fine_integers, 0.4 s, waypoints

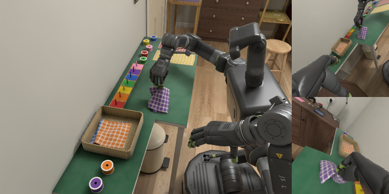R 451 -128 934, 1 4 -100, 44 90 4, 0, tips 14 47 123, 22 51 126, 6 53 127, -13 47 122, -28 49 109. L 286 335 1083, 0 0 -100, -86 52 0, 96, tips 15 12 123, 21 -106 124, 4 -106 125, -13 -107 122, -28 -104 102. Base. Camera 446 702 1598, 7 -74 -67, -100 -9 -1
45067,-12847,93428,-7125,-30569,-579,0,1408,4717,12322,2238,5060,12579,584,5306,12690,-1287,4693,12170,-2803,4875,10896,28635,33516,108301,15437,-27317,39,9600,1510,1200,12309,2107,-10567,12423,400,-10620,12530,-1251,-10689,12154,-2812,-10438,10221,0,0,0

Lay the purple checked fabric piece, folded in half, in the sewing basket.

43669,-25892,87314,-6958,-30162,-3513,0,2189,8749,9579,1798,2359,11089,496,3628,11714,-1287,4688,12170,-2794,4872,10897,28640,33486,108313,15438,-27319,37,9600,1510,1199,12309,2107,-10565,12424,400,-10620,12530,-1251,-10689,12154,-2812,-10438,10221,1,-4,1
